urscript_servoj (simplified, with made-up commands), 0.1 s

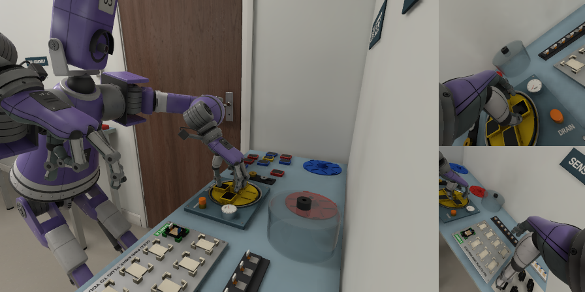R joints 97 65 -28 128 83 -97 33, 447 -230 1033, -1 0 -100, 94 35 0, 96, tips 15 -12 123, 24 105 124, 6 106 125, -10 40 67. L joints 110 49 -80 122 47 -83 73, 525 131 868, 0 0 -100, -100 0 0, 44, tips 16 -16 125, 24 -76 126, 6 -76 125, -10 -42 58. Torso joints 326. Base. Camera 802 -421 1193, -46 83 -31, 88 48 -2
right: servoj([1.7002, 1.1270, -0.4901, 2.2288, 1.4402, -1.6927, 0.5792])
right: rq_move(0)
right: set_thumb([0.015, -0.012, 0.123])
right: set_index([0.024, 0.105, 0.124])
right: set_middle([0.006, 0.106, 0.125])
right: set_ring([-0.010, 0.040, 0.067])
left: servoj([1.9114, 0.8557, -1.3912, 2.1358, 0.8171, -1.4557, 1.2753])
left: rq_move(137)
left: set_thumb([0.016, -0.016, 0.125])
left: set_index([0.024, -0.076, 0.126])
left: set_middle([0.006, -0.076, 0.125])
left: set_ring([-0.010, -0.042, 0.058])
set_torso([0.326])
set_base([0.000, 0.000, 0.0000])

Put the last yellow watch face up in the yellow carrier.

right: servoj([1.6973, 1.1273, -0.4914, 2.2299, 1.4381, -1.6906, 0.5796])
right: set_index([0.023, 0.106, 0.124])
right: set_ring([-0.010, 0.040, 0.066])
left: servoj([1.9854, 0.8721, -1.3631, 2.1363, 0.9067, -1.5178, 1.2779])
left: rq_move(128)
left: set_thumb([0.015, -0.015, 0.125])
left: set_index([0.024, -0.078, 0.126])
left: set_middle([0.006, -0.078, 0.125])
left: set_ring([-0.010, -0.041, 0.063])
set_torso([0.327])
set_base([0.000, 0.000, 0.0001])
